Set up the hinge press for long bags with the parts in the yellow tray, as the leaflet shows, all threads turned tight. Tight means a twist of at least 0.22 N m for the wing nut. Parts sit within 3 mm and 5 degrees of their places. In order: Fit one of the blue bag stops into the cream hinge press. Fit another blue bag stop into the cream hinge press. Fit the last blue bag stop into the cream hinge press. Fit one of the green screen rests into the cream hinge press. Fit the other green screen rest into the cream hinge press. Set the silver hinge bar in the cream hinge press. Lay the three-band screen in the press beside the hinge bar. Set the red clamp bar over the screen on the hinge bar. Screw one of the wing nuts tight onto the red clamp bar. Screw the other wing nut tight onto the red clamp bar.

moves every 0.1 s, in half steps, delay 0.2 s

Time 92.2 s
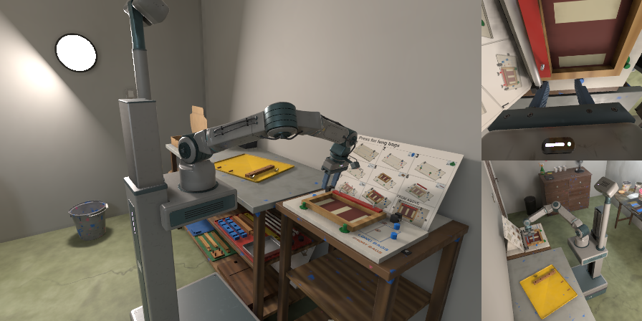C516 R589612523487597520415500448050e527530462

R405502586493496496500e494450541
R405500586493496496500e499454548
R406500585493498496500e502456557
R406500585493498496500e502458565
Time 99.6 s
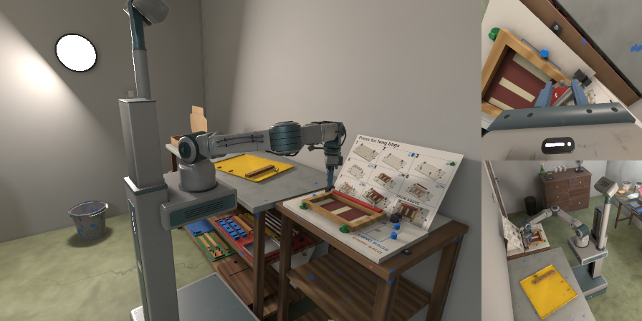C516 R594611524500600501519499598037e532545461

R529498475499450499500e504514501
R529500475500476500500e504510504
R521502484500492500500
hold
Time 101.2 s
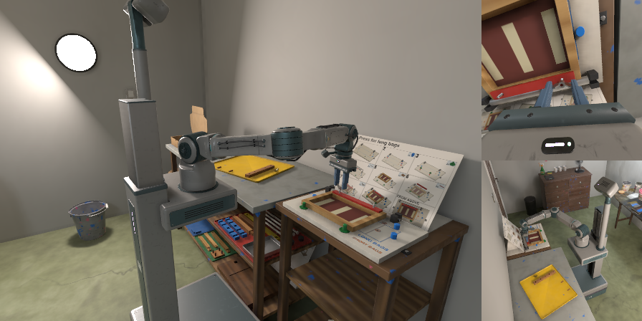C516 R603612518500600500466500594037e534549462

R500510500
R500518500
R500520500
R500514500
hold
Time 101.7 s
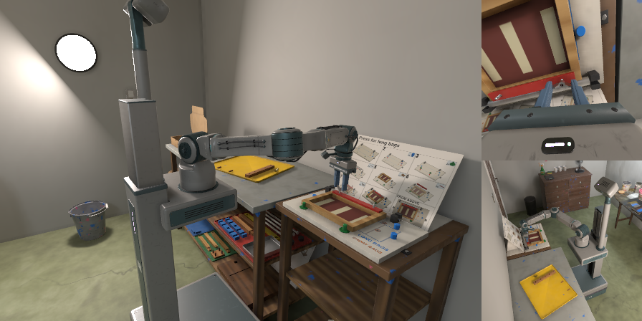C516 R603614518500600500466500594037e534550462

hold
R500504500500522500500
R500504500500548500500e500500500
R500504500500578500500
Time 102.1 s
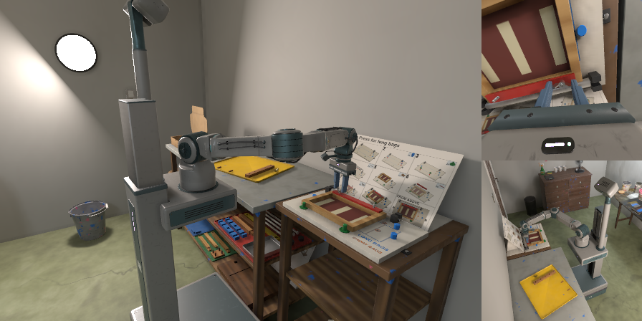C516 R603616518500600500466500594037e534551462

R500504500500602500500e500498500
R500504500500614500500
R500504500500616500500e500494503
R500504500500616500500
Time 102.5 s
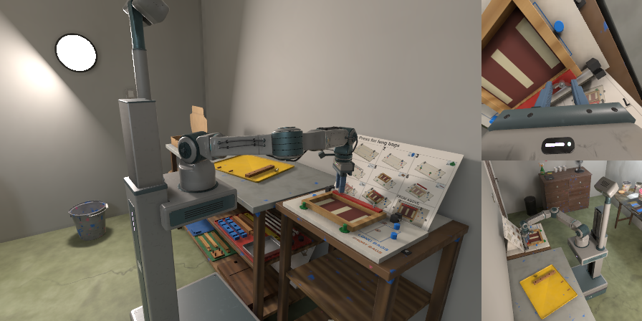C516 R603616518500600500516500599037e534550462

R500504500500618500500e499486504
R500504500500618500500
R500504500501616499500e500490503
R500504500501616499500
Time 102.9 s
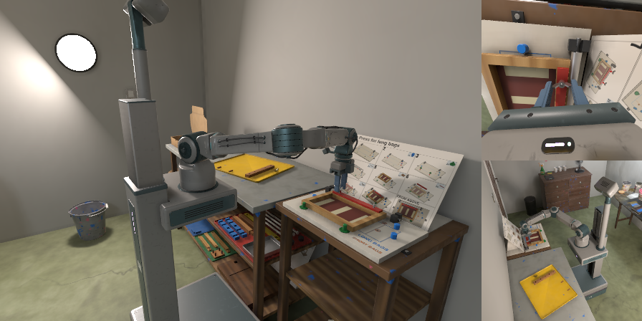C516 R603616518500600500584500554037e534547463

R500504500500616500500e499488504
R500504500500618500500
R500504500500618500500e500488506
R500504500500616500500
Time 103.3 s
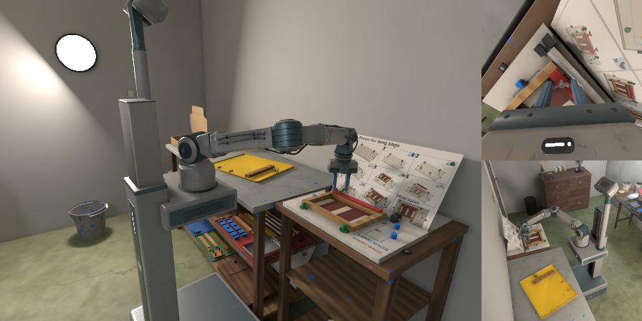C516 R603616518500600500597500475037e534544464

R500504500500616500500e500488506
R500504500500616500500
R500504500500616500500e499482507
R500504500500616500500
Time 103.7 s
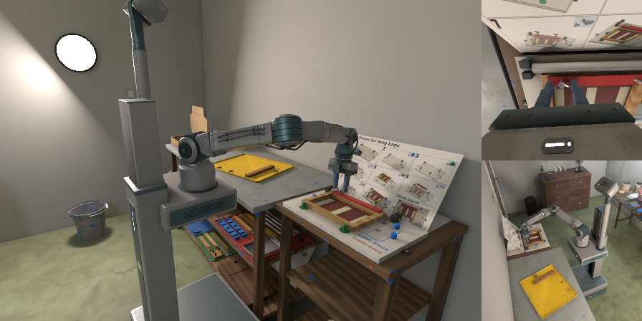C516 R603616518499600500546500411037e534541466

R500504500500616500500e497482509
R500504500500616500500
R499504499500616500500e497482509
R499504499500616500500
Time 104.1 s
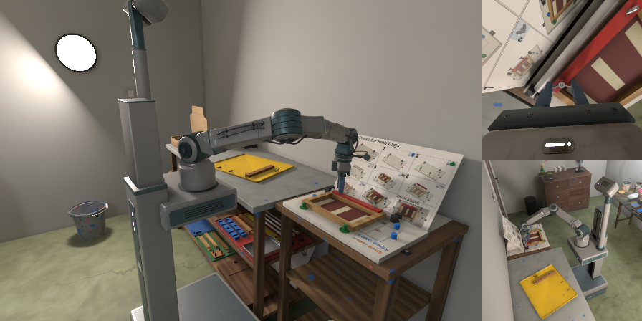C516 R603616518499600500465500406037e534536468

R499504501500616500500e498478511
R499504501500616500500
R499504501500616500500e498478514
R499504501500616500500
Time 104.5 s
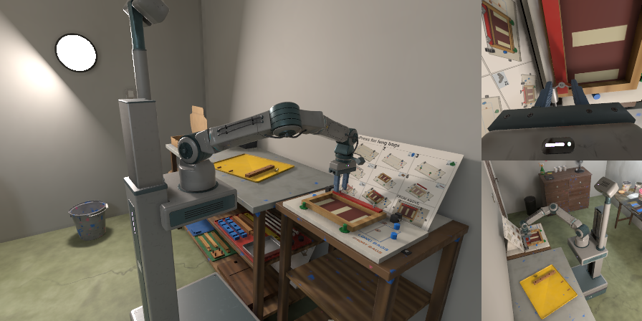C516 R603616518499600501407500463037e533531470

R499504501500608500500e498478517
R499504501500570500500
R500504500500528500500
hold
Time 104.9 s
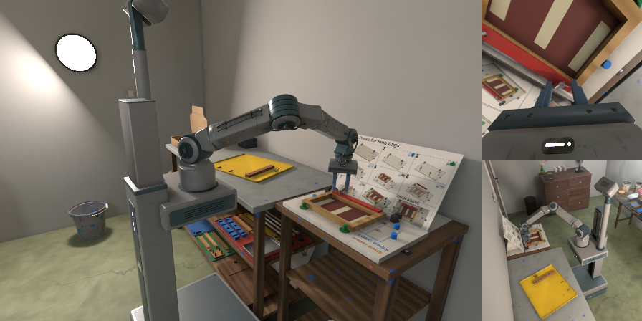C516 R603616518500600501409500542037e532526474

hold
R500504500500490500513
R500504500500476500500
R500504500500446500500e502516489
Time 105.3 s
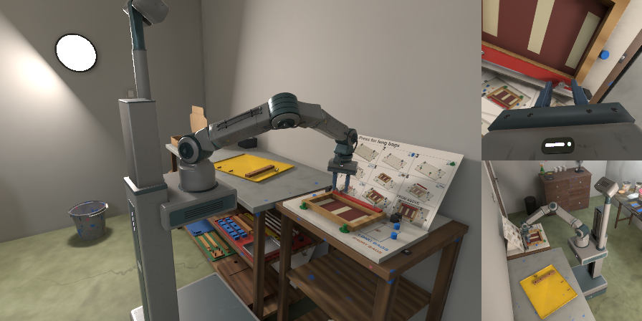C516 R603616518500600501416499554037e532525474

R500500500500418500500
R499500499500396500500e504526481
R500500500500384500500
R500502500500380500500e504528484
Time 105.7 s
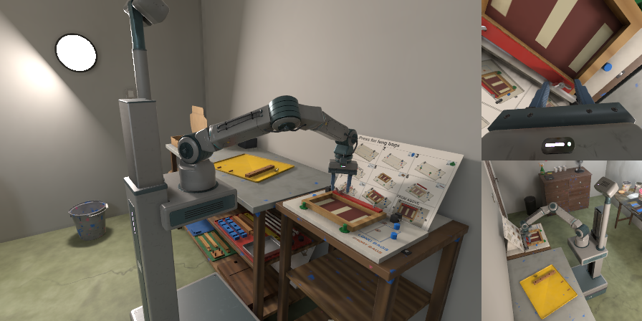C516 R603616517500600501402499521050e533528472

R501500501500378500500
R500502500500378500500e504530484
R500500500500378500500
R500502500500378500500e502524489
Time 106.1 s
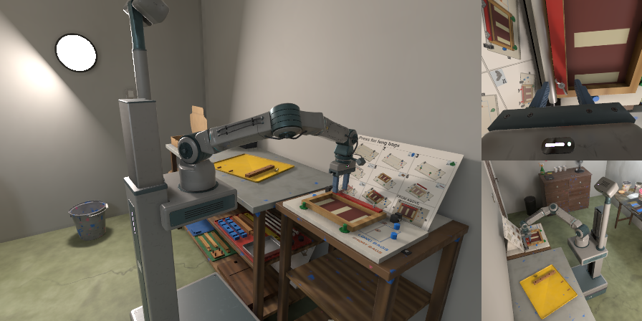C516 R603616518499600501420500440050e533533469

R500500500500378500500e502526489
R500502500500378500500
R501500499500378500500e503522491
R500500500500378500500
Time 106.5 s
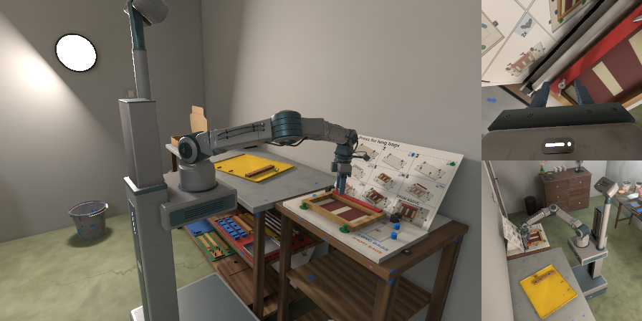C516 R603617518499600500496500400050e534539466

R500502500500378500500e501520493
R499502501499378499500e501520493
R500500500499380499500
R500500500500380500500e501516496
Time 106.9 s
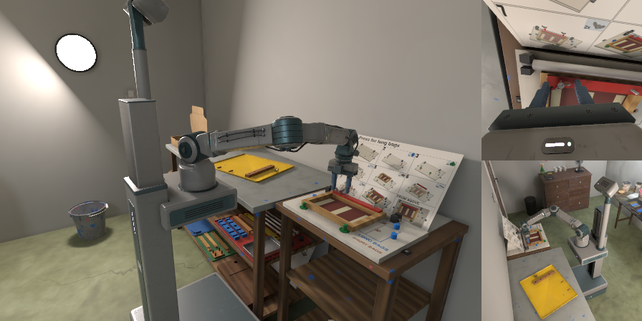C516 R603617517499600500575501433050e534543465

R500500500499378501500e501520496
R500502500500378500500
R500500500500386500500e500514494
R500500500500426500500
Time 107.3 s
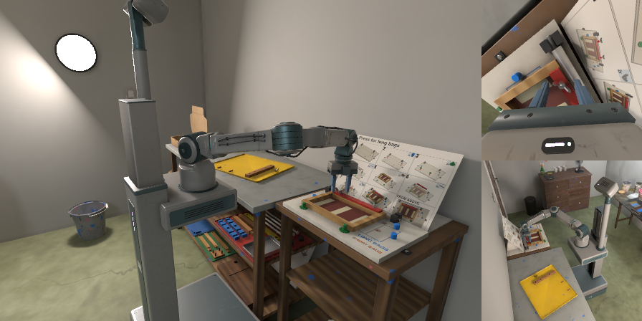C516 R603617518500600500599500515050e534547464

hold
hold
hold
R500500500500506500460
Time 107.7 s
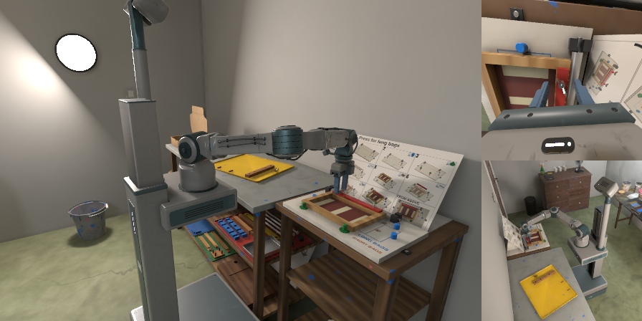C516 R603617518500600500577500564050e534548463

R500500500500516500460
R500500500500542500460
R500500500500568500486e500494503
R500500500500592500500
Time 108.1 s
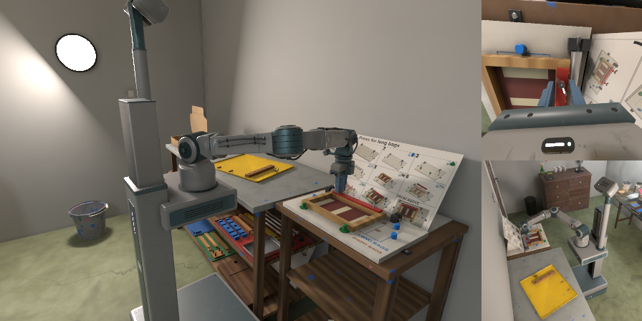C516 R603617518500600500580500560014e534548463

R500500500500608500500e500492503
R500500500500616500500
R500500500500616500500e500486506
R500500500500616500500
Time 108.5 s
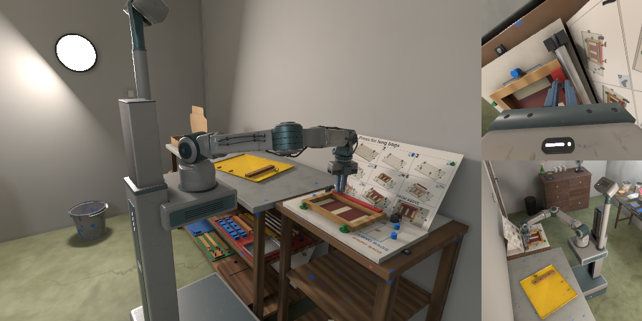C516 R603617518500600500600500503012e534546464

R500500500500616500500e500486506
R500500500500616500500
R501500501500616500500e499484507
R501500501500616500500
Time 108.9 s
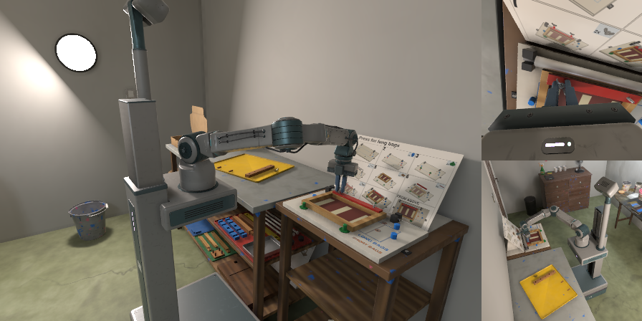C516 R603617518499600500569501427012e534543465

R500500500500616500500e499482507
R500500500499616499500
R500500500500616500500e499480510
R500500500500616500500e499482510
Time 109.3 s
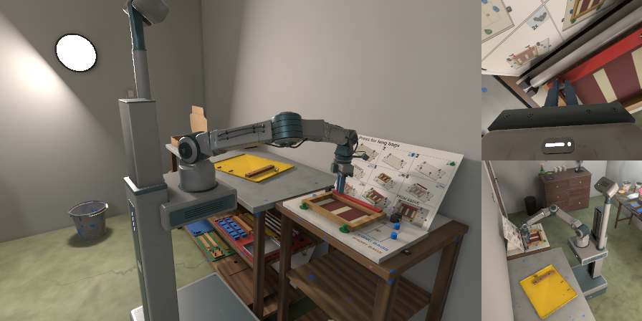C516 R603617518499600500492500400012e534539467

R500500500500616500500
R500500500500616500500e498476511
R500500500500616500500
R500500500500616500500e498478514
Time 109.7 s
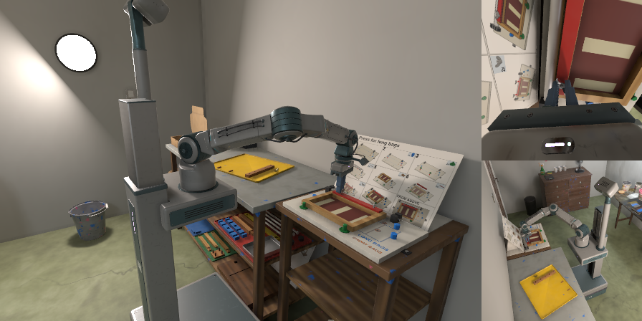C516 R603617518499600501421500439012e533534469

R499500499500616500500
R499500499500616500500e498476517
R500500500499610501500
R500500500499570501500
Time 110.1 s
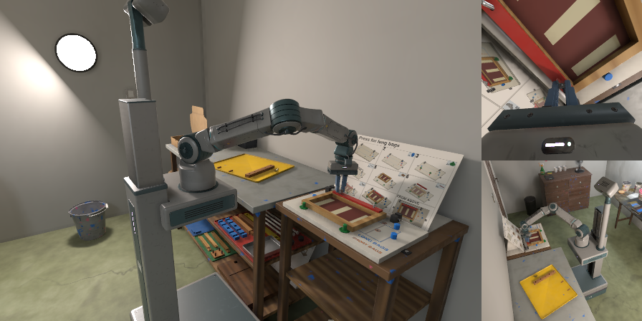C516 R603617518500600501402500518012e533529472

R500500500500528500500
hold
hold
R499500499500490500535e501508493
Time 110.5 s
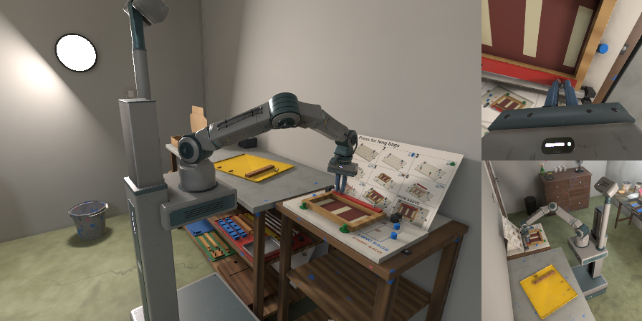C516 R603617518500600501424499565012e533525475

R499500499500476500500e501510490
R499500499500448500500
R499500501500420500500e502518486
R500500500500398500500
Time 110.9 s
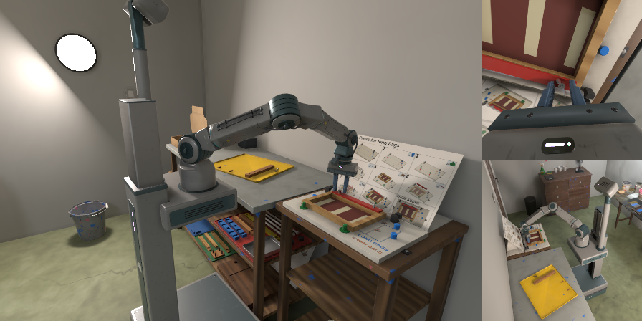C516 R603617518500600501419499559045e533526474

R501500499500390500500e502526483
R500500500500386500500
R500500500500384500500e502528483
R500500500500384500500
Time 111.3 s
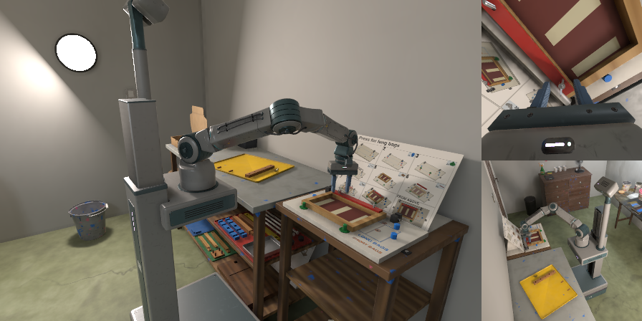C516 R603617518499600501400500496047e533530471

R500500500500386500500e502526486
R499500501500386500500
R500500500500384500500e502524489
R501500499500384500500
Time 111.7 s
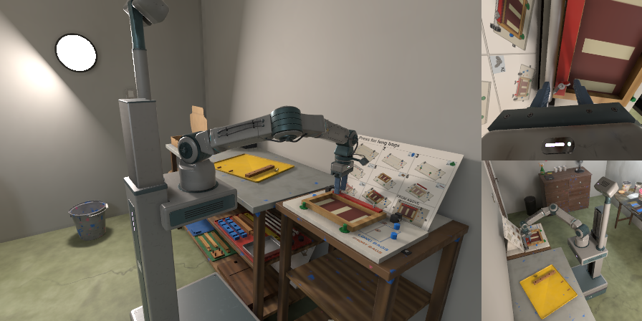C516 R603617518499600501436500423047e534536468

R500500500500386500500e503522491
R500500500500386500500
R500500500500384500500e501520493
R500500500500384500500
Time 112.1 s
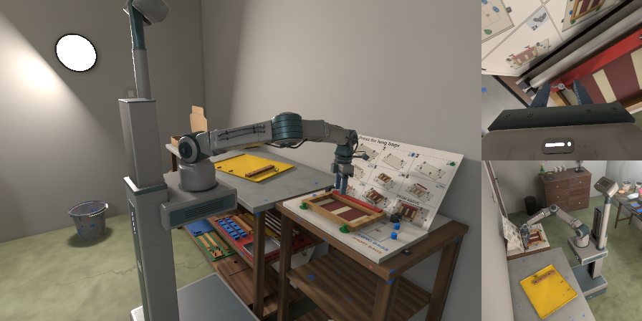C516 R603617517499600500513500401047e534540466

R499500501500384500500e501520493
R500500500499384499500
R500500500499386499500e501520493
R500500500500386500500
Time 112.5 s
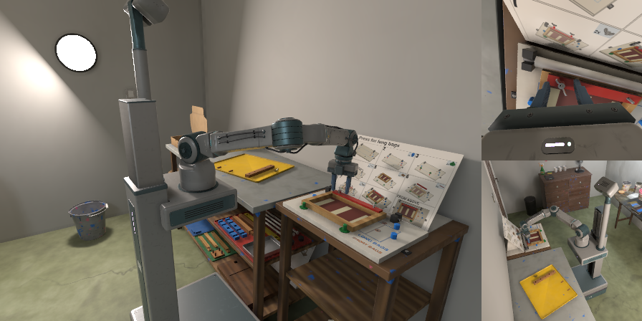C516 R603617518499600500583501444047e534544464

R500500500499384501500e500518494
R500500500500384500500
R500500500500386500500e501516496
R501500499500386500500
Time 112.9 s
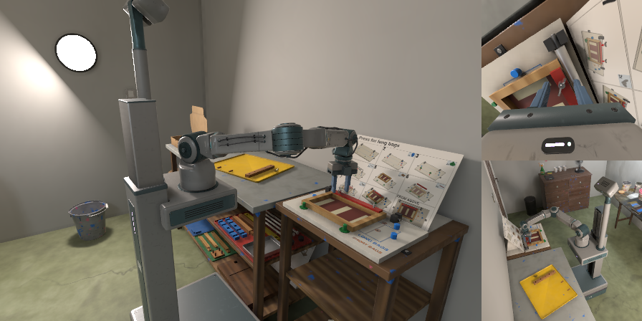C516 R603617517500600500597500523047e534547463

R500500500500384500500e500512497
R501498501500384500500
R499500501500384500500e501512499
R500500500500384500500e500512497
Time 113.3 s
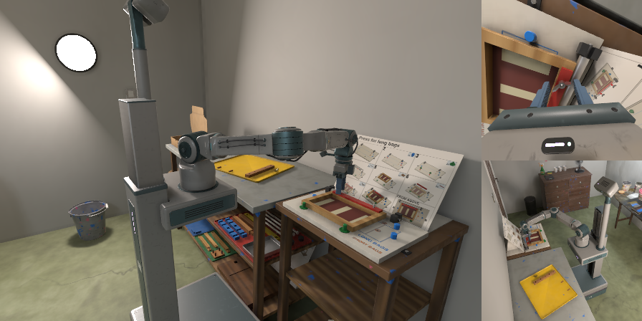C516 R603617517500600500548500588047e534550462

R500500500500392500500e500512497
R500498500500432500500
R499500501500474500500
hold
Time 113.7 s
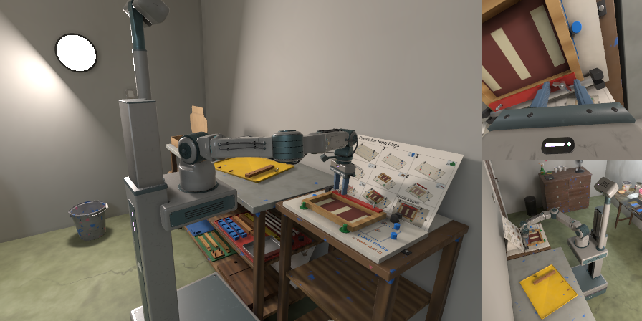C516 R603617517500600501469499595047e534552462

hold
R500500500500506500460
R500500500500516500460
R500500500500542500460e500498500
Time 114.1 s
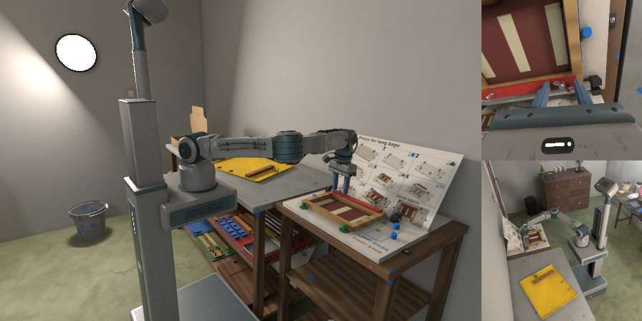C516 R603617518500600501458499591047e534552462

R500500500500570500485
R500500500500594500500e499496499
R500500500500608500500
R500500500500616500500e499490501
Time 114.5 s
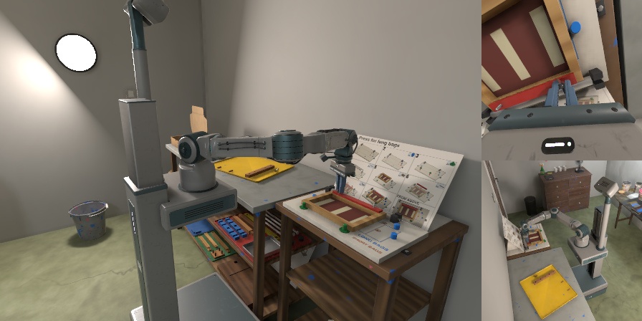C516 R603617518500600501486499599012e534551462

R500500500500616500500
R500500500500616500500e500492503
R500500500500618500500
R500500500500618500500e499486504
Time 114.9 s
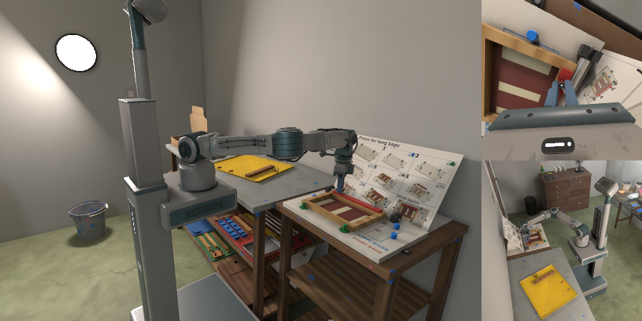C516 R603617518500600500561500579012e534549463

R500500500500618500500e500486506
R500500500500618500500
R500500500500616500500e500486506
R500500500500616500500
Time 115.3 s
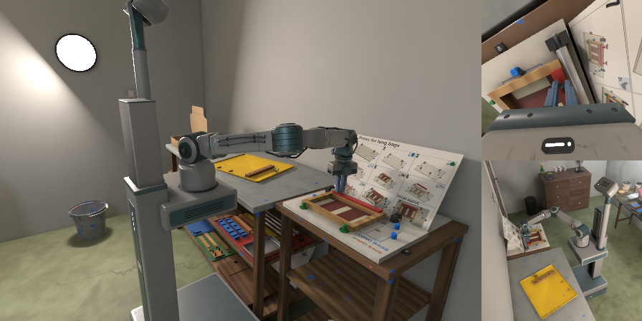C516 R603617518500600500600500506012e534547463

R500500500500618500500e500486506
R499500501500618500500
R499500501500618500500e499486504
R499500501500616500500
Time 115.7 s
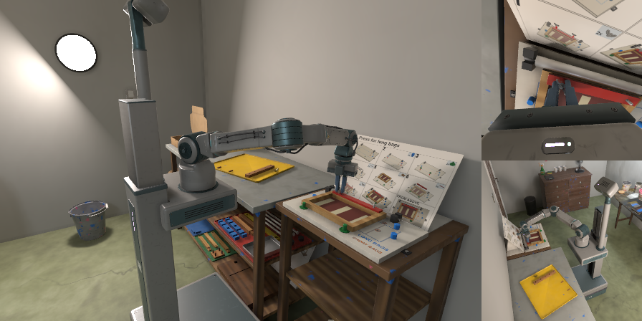C516 R603617518500600500571500429012e534543465

R499500501500616500500e499482507
R499500501500618500500
R499500501500618500500e499480510
R499500501500616500500
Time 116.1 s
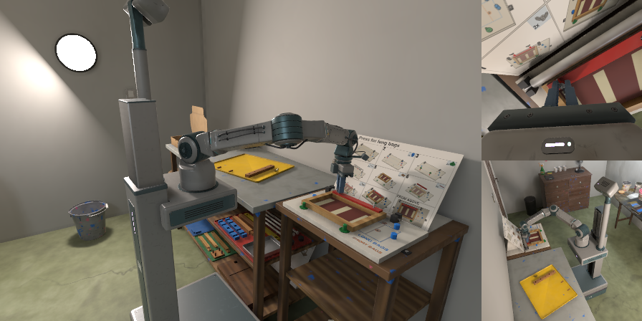C516 R603617518499600500494500400012e534539466

R500500500500616500500e498478511
R500500500500618500500e497482509
R500500500500618500500
R499502501500618500500e498476514
